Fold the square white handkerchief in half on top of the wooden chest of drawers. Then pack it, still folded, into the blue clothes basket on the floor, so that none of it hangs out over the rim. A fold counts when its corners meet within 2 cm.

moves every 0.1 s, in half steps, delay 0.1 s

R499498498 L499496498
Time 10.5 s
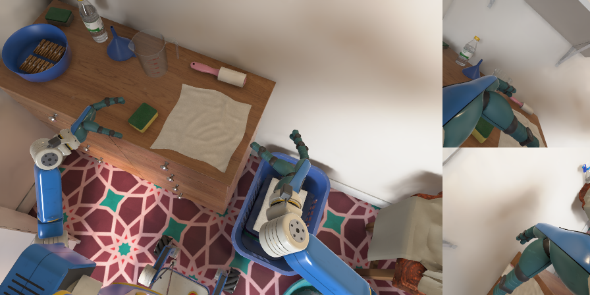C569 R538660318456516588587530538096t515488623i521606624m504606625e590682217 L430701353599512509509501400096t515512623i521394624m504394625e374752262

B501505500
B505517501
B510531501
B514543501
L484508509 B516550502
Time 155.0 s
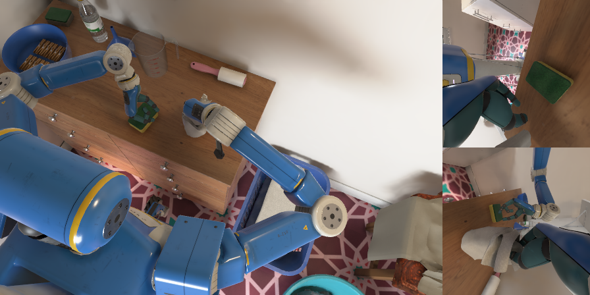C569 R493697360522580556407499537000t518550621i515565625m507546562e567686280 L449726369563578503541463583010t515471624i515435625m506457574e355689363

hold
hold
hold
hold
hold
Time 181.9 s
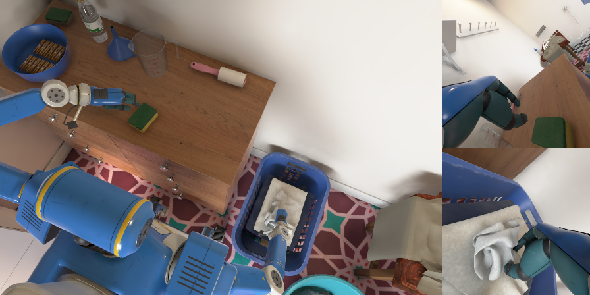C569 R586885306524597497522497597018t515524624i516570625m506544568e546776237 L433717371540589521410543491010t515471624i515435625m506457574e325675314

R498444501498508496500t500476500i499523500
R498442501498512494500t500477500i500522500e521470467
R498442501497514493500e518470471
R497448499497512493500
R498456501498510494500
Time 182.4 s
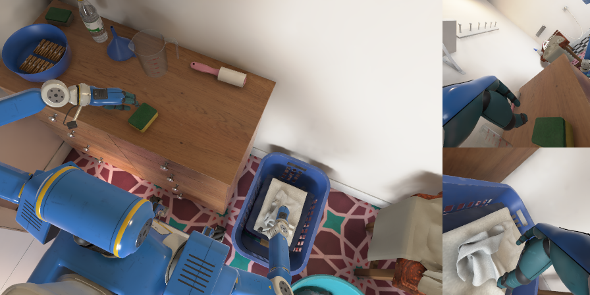C569 R586871306528596493530498595054t515500625i515594626m506544574e552768228 L433716371541589521410543491010t515471624i515435625m506457574e325675314

R500470500
R500484500499504498500
hold
hold
hold
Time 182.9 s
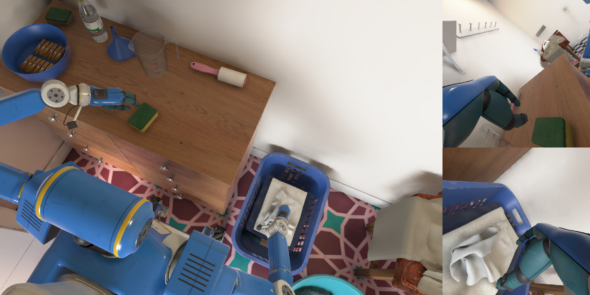C569 R586866306530595491534498594055t515499625i515594626m506544574e553765226 L433716371541589521410543491010t515471624i515435625m506457574e325675314

R496508486500502500500t501510500i500489500
R491520473499504498500
R486532456498506496500t500510500i500489500
R483536449498508496500t500509500i500490500
R484534452498508496500t500509500i500489500
R490524465498506496500t500509500i500494500
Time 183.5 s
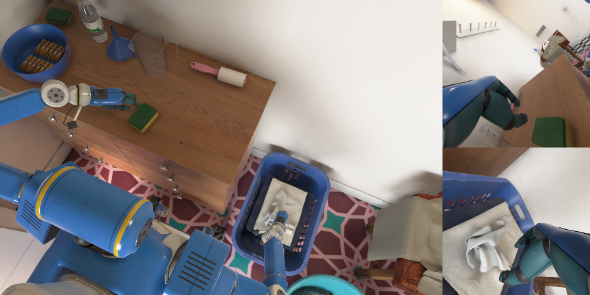C569 R584872298531594489538499593038t515510625i515582626m506544574e548770222 L433716371541589521410543491010t515471624i515435625m506457574e325675314

R494512481499504498500t500509500i500495500
Rt500507499i501489498m500500499
Rt500502500i500497500m499500500
Rt501509498i501490498m500500499
Rt499500500i499504501m500500501
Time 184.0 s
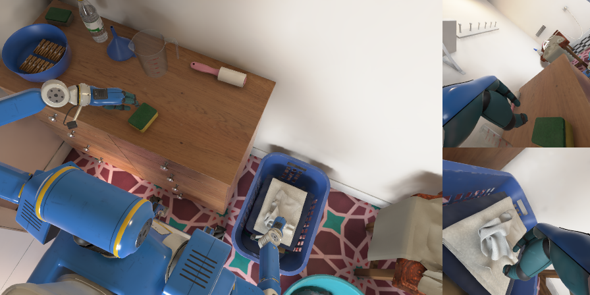C569 R583875294532594487541499591019t516521624i516568625m506544574e544772219 L433716371541589521410543491010t515471624i515435625m506457574e325675314

hold
Rt499496501i499506501
hold
Rt500499500
hold
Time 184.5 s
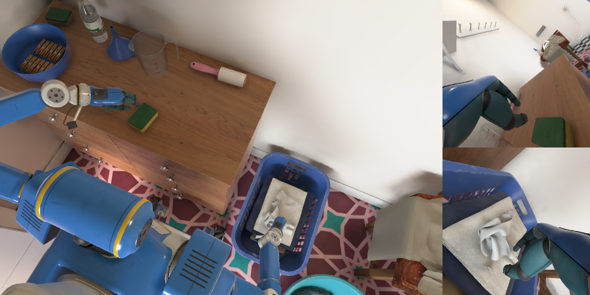C569 R583875294532594487541499591022t515521624i515572626m506544575e544772219 L433716371541589521410543491010t515471624i515435625m506457574e325675314

hold
R498504501500504500500t500505499i500495499m500500499
R494512502500508500500t502518496i502482496m500500497
R493518505500512500500t500505500i500495500m500500499
R493518505500512500500t501509498i501491498
R493520505500512500500t502519494i503481493m500500498
R493522505500512500500t499496501i499504501m500500501
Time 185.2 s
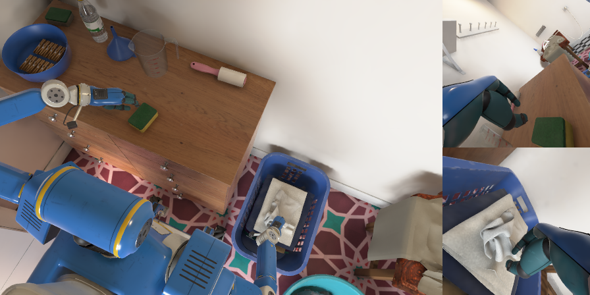C569 R582878294531594485546499589006t516531623i516562624m506544573e541776222 L433716371541589521410543491010t515471624i515435625m506457574e325675314

R495524504
R498522501e491514519
R497520499500502500500e492512516
R497518499e493510514
hold
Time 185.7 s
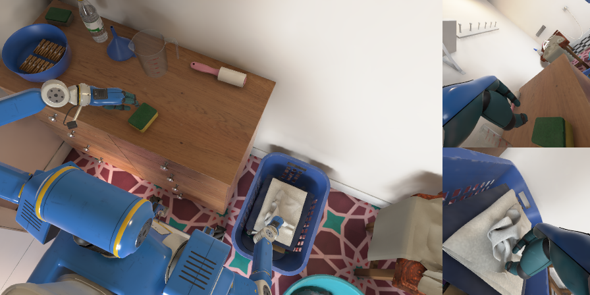C569 R581885295530594483552499586012t515528624i515566625m506544574e537780226 L433717371541589521410543491010t515471624i515435625m506457574e325675314

R500502500
hold
hold
Rt500505500i500495500
hold
Ri500495500
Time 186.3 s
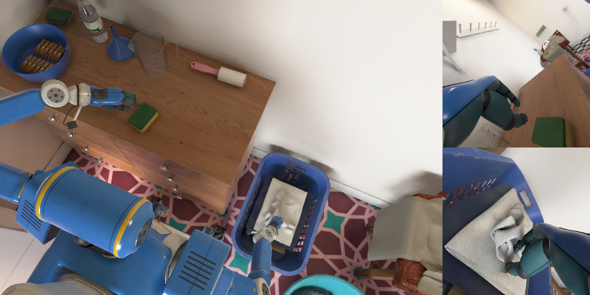C569 R580886295529594483552499585010t515529624i515564626m506544574e536781227 L433716371541589521410543491010t515471624i515435625m506457574e325675314

Rt500504500i500494500
Rt500503500
Rt500504500i501494500
Rt500504500i501493499
Rt500504500i501493499
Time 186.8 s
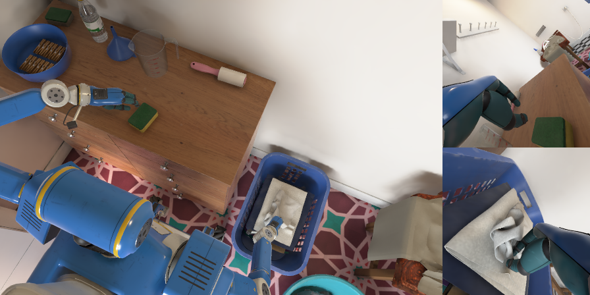C569 R580886295529594483552499585002t515534624i516558626m506544574e536781227 L433716371541589521410543491010t515471624i515435625m506457574e325675314

Rt500504500i501494499
Rt500504500i501495499
Rt500505500
Rt500506500i501495499
Rt500507500
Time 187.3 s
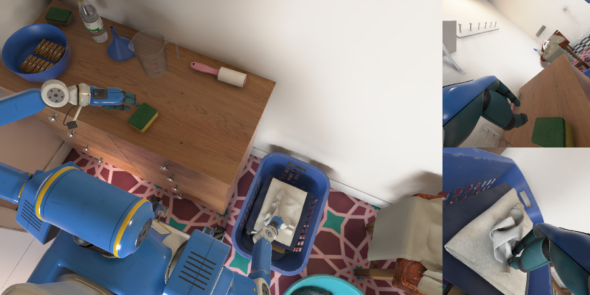C569 R580886295529594483552499585000t515537625i517553626m506544574e536781227 L433716371541589521410543491010t515471624i515435625m506457574e325675314

Rt501511497i501491497
Rt503527489i505475489m500500497
Rt505541478i508462477
Rt506544474i509458473m500500497
Rm500500497
Rm500500497
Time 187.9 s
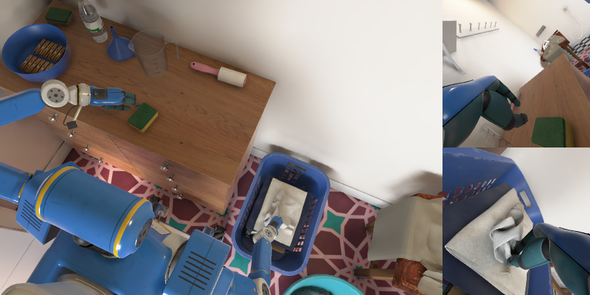C569 R580886295529594483552499585000t515539626i517552626m506544571e536781227 L433717371541589521410543491010t515471624i515435625m506457574e325675314

Ri509459473m500500497
Rt506544474m500500497
Rm500500497
Rt507544474m500500497
Rm500500497
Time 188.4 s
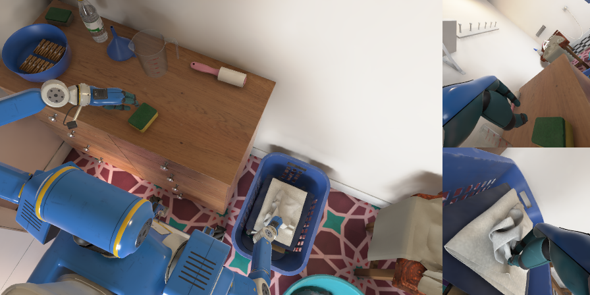C569 R580886295529594483552499585000t513540625i517552626m506544566e536781227 L433717371541589521410543491010t515471624i515435625m506457574e325675314

hold
Rm500501498
R500496500
R503486501
R503474503
R504462505
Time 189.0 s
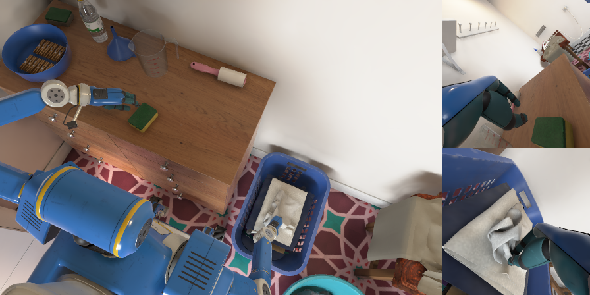C569 R581885295529594483552499585000t513540625i517552626m506545563e537781227 L433717371541589521410543491010t515471624i515435625m506457574e325675314

R502456506
R502452506
R500454506t510541476
R502460506
R502466506
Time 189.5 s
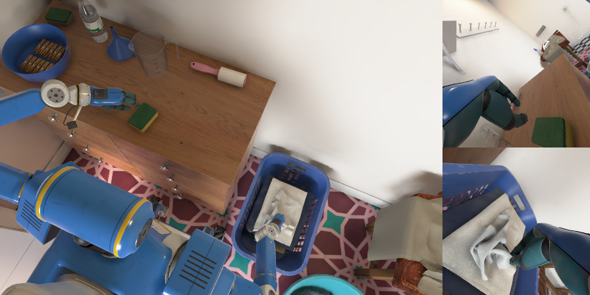C569 R581875297529594483552499586000t510542624i517551626m506545563e542775222 L433716371541589521410543491010t515471624i515435625m506457574e325675314

hold
R500490500
Rt514538479
Rt511525486i503486489
Ri502491493m500498500
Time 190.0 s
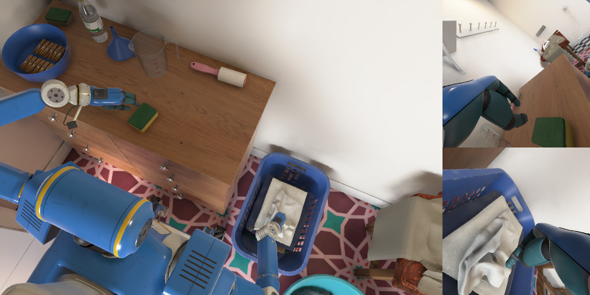C569 R582871298529594483552499585000t508559617i522524611m506547562e544773221 L433717371541589521410543491010t515471624i515435625m506457574e325675314

Rt511524486
Rt507485507i496524512m500497503
Rm500496506
Ri496522510m500496508
Rt507490503i498516506m500497508
Rt507493502m500499506
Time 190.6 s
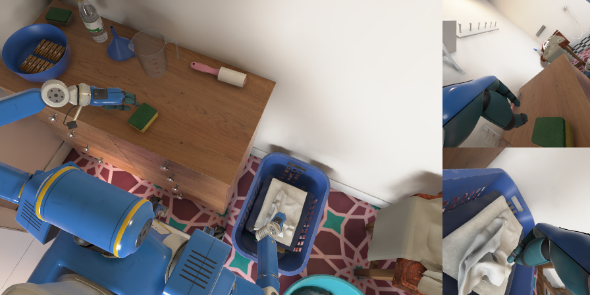C569 R582871298529594483552499585000t508550622i519540622m506544567e544773221 L433716371541589521410543491010t515471624i515435625m506457574e325675314

Rt507494502i499511504
hold
Rt506495502m500500501
Ri500510504
hold
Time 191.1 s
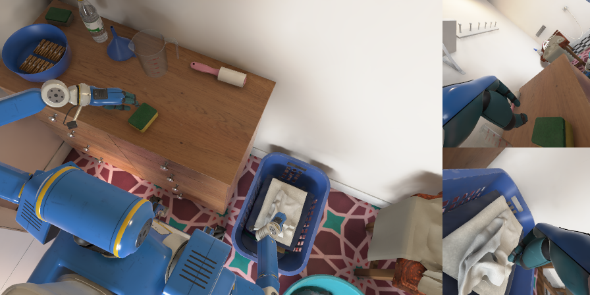C569 R582871298529594483552499585000t508548622i519542622m506543573e544773221 L433716371541589521410543491010t515471624i515435625m506457574e325675314

Rt505495502
Rt505499501i501504502m500500499
R498496501498498496500t504496501i501506502
R496490500497496493500t503481503i499520505m501500500
R491482499495494487500t502465503i499539505m500500501
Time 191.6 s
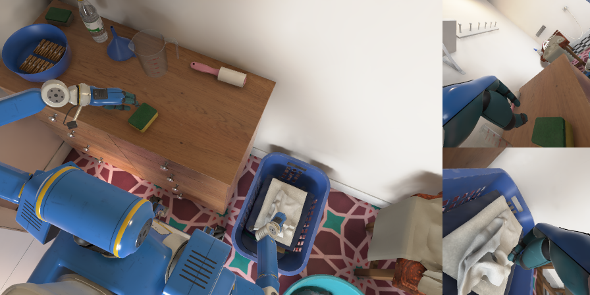C569 R582871298531593483551499586000t509547622i520544623m506543573e543773221 L433716371541589521410543491010t515471624i515435625m506457574e325675314

R489474500490490480500t501460502i501543503
R486470502487488475500t502470499i498529498
R486468502487488473500
R487472501488490477500t503493499e499500498
R491478499490492482500t502498500i498501500e503498501
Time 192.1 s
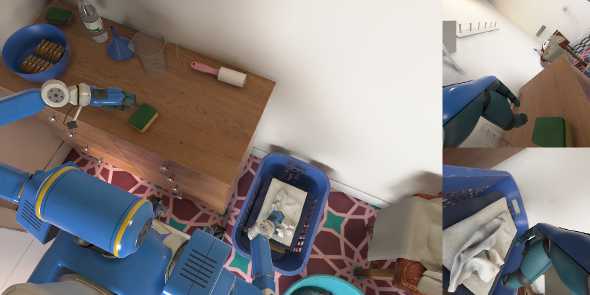C569 R579865298549584478543499590046t512505624i517589626m506543574e542774219 L433717371541589521410543491010t515471624i515435625m506457574e325675314

R494486500495494489500i499500500
R496492500498498494500
Rt501501501
Ri499500500
hold
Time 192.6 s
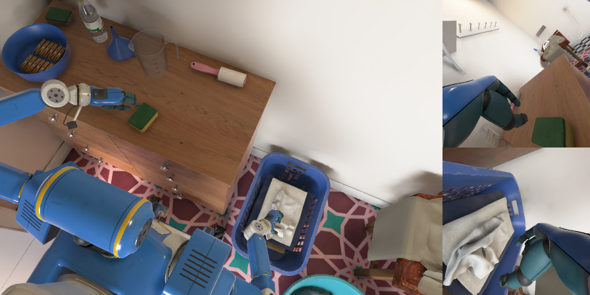C569 R578862298555580476541499591047t514504624i516590626m506543574e542774219 L433717371541589521410543491010t515471624i515435625m506457574e325675314

Rt501500500
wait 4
R503502497504494500500t500503500i500499500
R505506491510490502500t501517500i501485500m500500498
R510514483515484505500t500506500i500496500m501500500
R512518478520478507500t501522498i501480498m500500498
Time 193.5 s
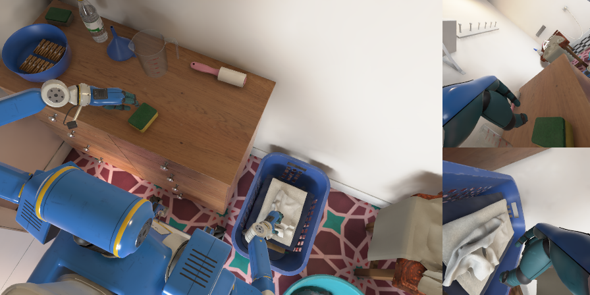C569 R579864297555581482536496593036t515512625i516582626m506543573e542773218 L433717371541589521410543491010t515471624i515435625m506457574e325675314

R513522475525474509500t499492500i499507499m500500501
R512522476528472510500
R509520479523476508500m500500502
R508516482515482505500e461520484
R506512484510486504500e481512495
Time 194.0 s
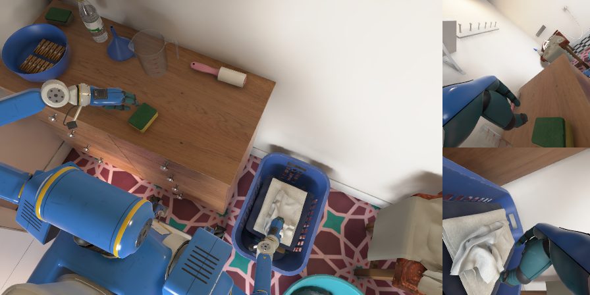C569 R582869293550586509518479596043t515507625i515587625m506543574e536774210 L433716371541589521410543491010t515471624i515435625m506457574e325675314

R505512487510488504500
R505516487513488505500
R510520487518482506500
R511526485518480508500
R509534490513484505500
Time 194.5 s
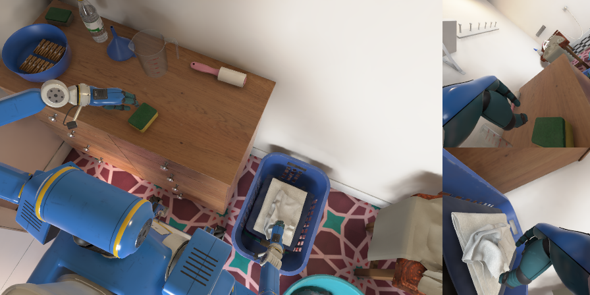C569 R583874290545586525506469595044t515506625i515587625m506543574e541771213 L433716371541589521410543491010t515471624i515435625m506457574e325675314

R506538498506492504500
R502534504
R502524504
R499512503
hold
